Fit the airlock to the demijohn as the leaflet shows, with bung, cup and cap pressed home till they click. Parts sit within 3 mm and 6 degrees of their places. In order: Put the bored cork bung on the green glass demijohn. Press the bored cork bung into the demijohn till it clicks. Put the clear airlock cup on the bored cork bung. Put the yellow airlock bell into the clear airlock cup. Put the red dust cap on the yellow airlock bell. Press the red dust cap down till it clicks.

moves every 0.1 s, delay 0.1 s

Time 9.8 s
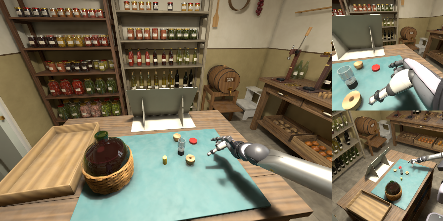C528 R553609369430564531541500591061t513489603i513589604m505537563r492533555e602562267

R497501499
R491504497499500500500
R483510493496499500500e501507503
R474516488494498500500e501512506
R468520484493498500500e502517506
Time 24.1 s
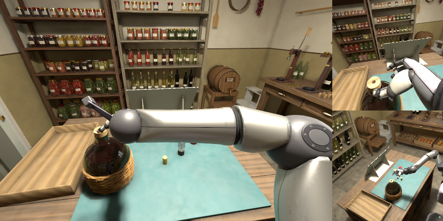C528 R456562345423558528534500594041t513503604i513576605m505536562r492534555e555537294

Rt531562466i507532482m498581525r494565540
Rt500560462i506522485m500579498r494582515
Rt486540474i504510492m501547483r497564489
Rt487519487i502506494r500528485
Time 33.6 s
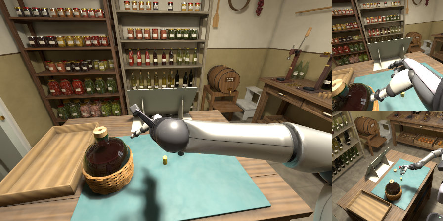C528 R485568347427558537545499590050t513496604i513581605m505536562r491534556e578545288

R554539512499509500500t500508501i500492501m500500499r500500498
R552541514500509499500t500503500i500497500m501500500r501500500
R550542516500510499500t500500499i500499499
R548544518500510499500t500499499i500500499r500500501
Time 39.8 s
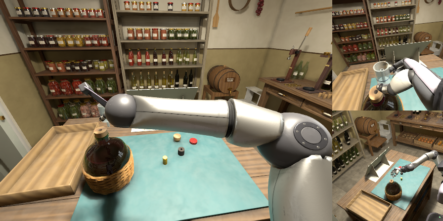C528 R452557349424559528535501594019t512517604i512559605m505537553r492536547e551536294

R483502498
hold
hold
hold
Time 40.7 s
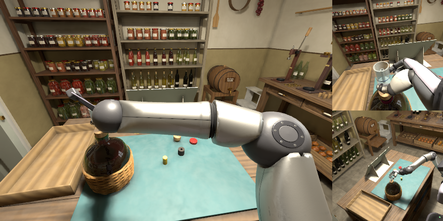C528 R447560349424559528534500594019t512517604i512559605m505537553r492536547e545537295

R500518499
R500512499
hold
R500502500
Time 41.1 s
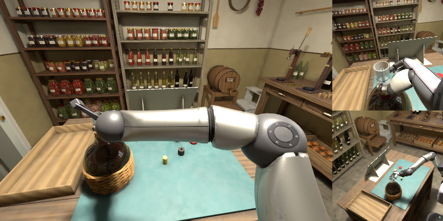C528 R447566349424559528534500594019t513517604i512559605m505537553r492536547e545538296

hold
hold
Rt501524493i504479493
Rt502533488i505470488
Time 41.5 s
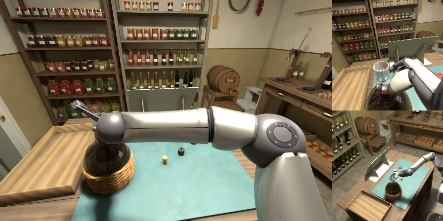C528 R447566349424559528534500594019t513517604i512559605m505537553r492536547e545538297

R499504500t502534487i505470487
R499507501t503534487i504469487
R498511502
R498514503
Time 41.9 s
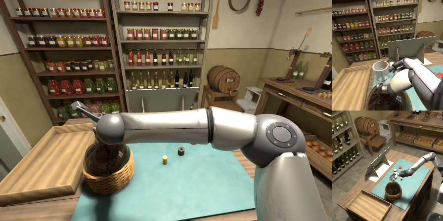C528 R447567349424558528534500594018t514518604i514558605m505537553r492536547e545538297

R497517504499500499500
R496519505
R496518505
hold
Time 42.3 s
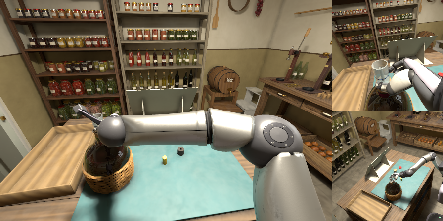C528 R446568350423558528534499594018t517517604i514558605m505537553r492536547e544539299

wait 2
R495515505
hold
R496513504t497528491i502474490
R496509503t497524493i502478492
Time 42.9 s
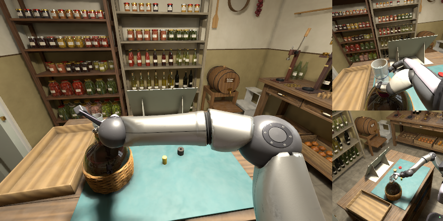C528 R446569350423557528534499594018t519517604i514558605m505537553r492536547e544540299

R497503502t496521495i498481494
R496497501t494520495i494485495
R498496500t495518496i498486496e501500500
R498495500t497517496i500486496
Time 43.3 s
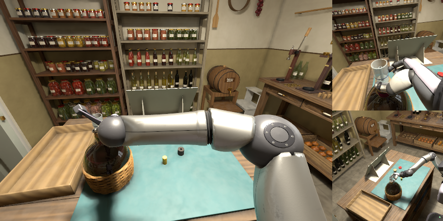C528 R447569349424558528534500594019t518516605i515557605m505537553r492536547e545539298

R499495500t498515497i501487496
Ri502487497
Rt499515497i502488497
hold
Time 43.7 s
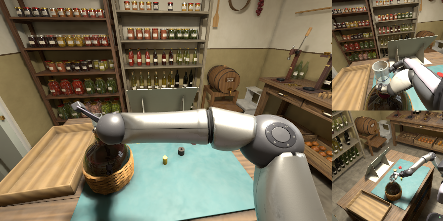C528 R447567349424559527534500594019t514516605i513558605m505537553r492536547e545539297

Rt500514497
hold
Rt500511498i501491498
Rt500504500i501497500
Rt500499500i500501500
Rt500498500i500502500
Rt500497500i500503500
Rt500496500i500504500
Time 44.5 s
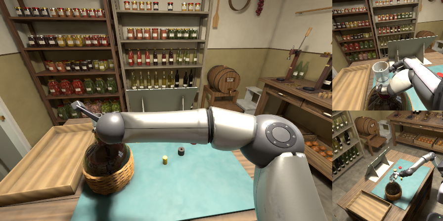C528 R447567349424559528534500594023t513513605i513559605m505537553r492536547e545539297

Rt500491500i500512500m500499504r500499504
Rt500494500m500500505
R499500499m500500505r500499505
Rm500500505r500499505
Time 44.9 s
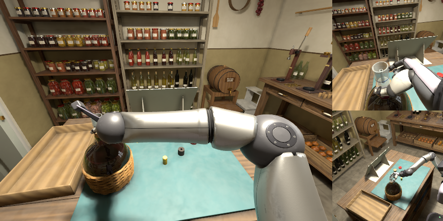C528 R447567349424559527534500594034t513506605i513570606m505537556r492535550e545539297

R501499498i500501500m500500504
R510498495m500500503
R522498492r500500501
R536502491500501500500
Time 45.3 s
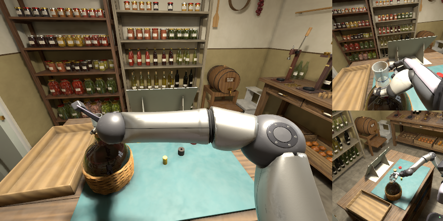C528 R448567348424559527534500594037t513505605i513572605m505537561r492534555e546539297

R547509491500503500500
R553518494500504500500
R555526497500506499500t500503500i500496500
R555532501499506499500t500504500
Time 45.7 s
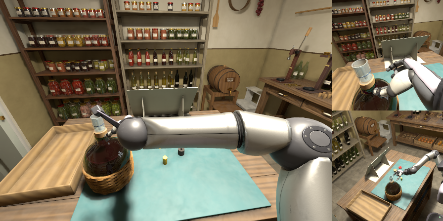C528 R461569346425559529536500593037t513505605i513572605m505537562r492534555e559539294

R553536503499507499500i500496500e542523494
R551539505499507499500t500504500i500495500
R550541506499507499500t500504500
R548542508499507499500t500504500
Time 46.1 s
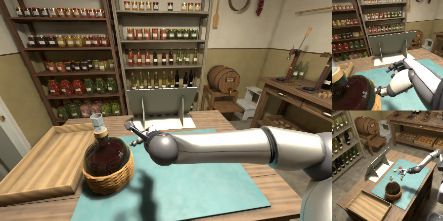C528 R480580347427559535543500590030t513509605i513567605m505537562r492534555e573546292

R546544510500507499500t500501500
R543545512500507499500t500505499i500494499m500500499r500500499
R541547513500507499500t500502500i500500499m500500501r500500501
R537547515499507499500i500501500m500500501
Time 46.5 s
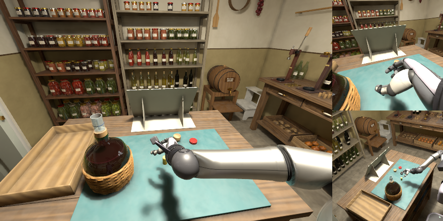C528 R496595351431560540550500586024t513513605i513563605m505537562r492534555e584555289

R532546516499507499500r500500501
R523539516
R513530513500503499500
R506518508
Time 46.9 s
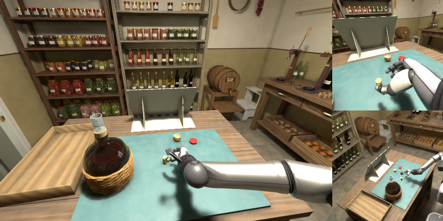C528 R507610356434561545556501583024t513514605i513564605m505537563r492534556e588563289

R502509504
hold
hold
hold
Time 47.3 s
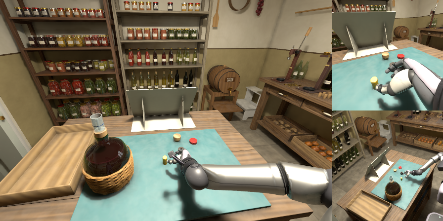C528 R509614358435561545557500582024t513514605i513564605m505537563r492534556e588565290

R494506504
R489512508
R485515511e484507516
R484514511
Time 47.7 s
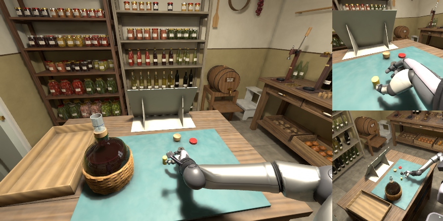C528 R507617360435561545557500582024t513514605i513564605m505537563r492534556e586565291

R486511509
R487507508
R491504505
hold
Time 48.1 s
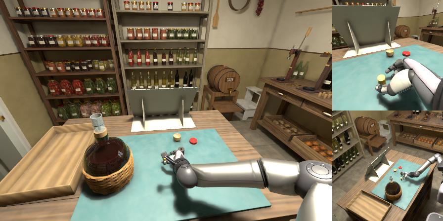C528 R502620363435561545557500582024t513514605i513564605m505537563r492534556e581567296

hold
hold
Rt500505500i500496500
Rt500511500i500489500
Rt500505499i500496499m500500499r500500499
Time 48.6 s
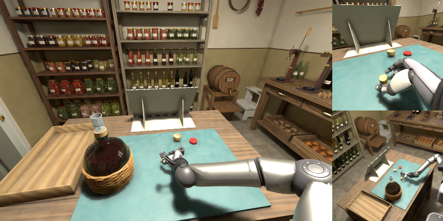C528 R502621364435561545557500582020t513517605i513562605m505537563r492534556e580567297

Rt500502500i500498500m500499500
Rt499500500i500499500
Rt500505499i501494499m500500499
Rt500503500i500498500m500501500r500500501
Rt500502500i500499500
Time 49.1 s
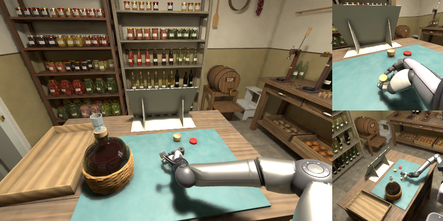C528 R502621364435561545557500582011t513522604i513556605m505536562r492534555e580567297

Rt500505499i500496499m500500499r500500499
Rt501507498i501493498m500500497r500500497
R499497499t500505499i500495499
R498487499m500500497r500500498
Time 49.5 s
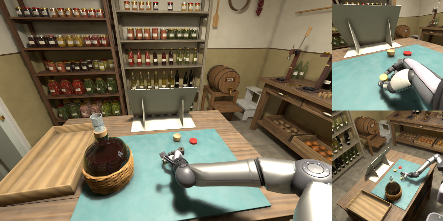C528 R502621364435561545557500582008t513525604i513554605m506537562r492534555e580567297

R495473498m500500497r500500498
R488458496500498500500t500505499i501495499r500500498
R480447494500497500500m500500497r500500498
R474441492500495500500
